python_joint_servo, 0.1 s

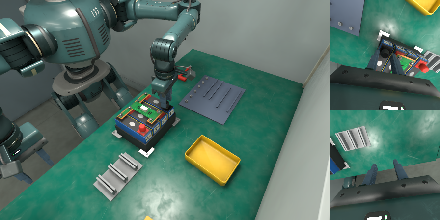R joints 102 75 -90 109 -84 100 -150, 401 -372 991, 0 0 -100, 8 -100 0, 46. L joints 91 24 -90 96 -88 91 -94, 451 58 931, -1 0 -100, 24 -97 0, 33. Torso joints 351. Base. Camera 791 -312 1425, -47 49 -73, 76 65 -4
right.servo_j([1.774, 1.312, -1.569, 1.910, -1.458, 1.742, -2.617])
right.gripper.move(0.046)
left.servo_j([1.596, 0.419, -1.562, 1.677, -1.540, 1.591, -1.642])
left.gripper.move(0.033)
torso.move(0.351)
base.move(0.000, 0.000, 0.000)

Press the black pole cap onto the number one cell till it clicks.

left.servo_j([1.645, 0.413, -1.526, 1.662, -1.489, 1.642, -1.646])
